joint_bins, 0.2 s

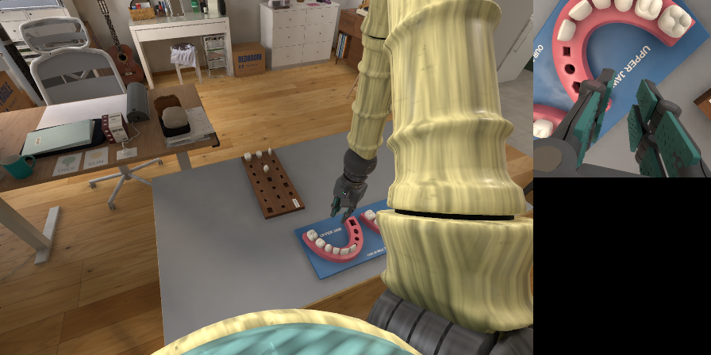R joints 137 22 -31 129 54 -9 -18, 440 -516 130, -1 2 -100, 96 29 0, 26. Torso joints 740. Base. Head -30 45. Camera 121 -41 811, 61 -35 -71, -50 -87 0

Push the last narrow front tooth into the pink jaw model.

115 110 131 110 119 107 134 58 128 128 128 128 128 128
